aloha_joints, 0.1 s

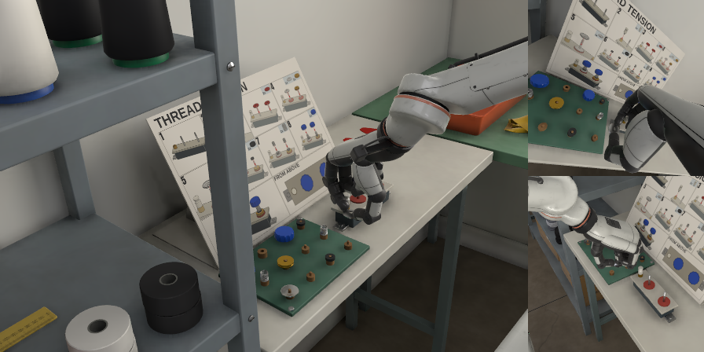R joints -16 -18 136 -44 39 44, 491 73 62, 0 0 -100, 97 -25 0, 9, tips 25 44 154, 25 85 157, 9 63 96, -14 59 85, -30 58 77. Torso joints 304. Base. Camera -41 831 656, 62 -62 -48, -72 -69 -5
[-0.281, -0.309, 2.372, -0.761, 0.682, 0.771, 0.06, 0.025, 0.044, 0.154, 0.025, 0.085, 0.157, 0.009, 0.063, 0.096, -0.014, 0.059, 0.085, -0.030, 0.058, 0.077, 0.304, 0.000, 0.000, 0.000]

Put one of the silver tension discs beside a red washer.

[-0.135, -0.309, 2.333, -0.502, 0.604, 0.379, 0.00, 0.025, 0.048, 0.153, 0.026, 0.081, 0.155, 0.009, 0.063, 0.096, -0.015, 0.058, 0.085, -0.030, 0.057, 0.077, 0.304, 0.000, 0.000, 0.000]
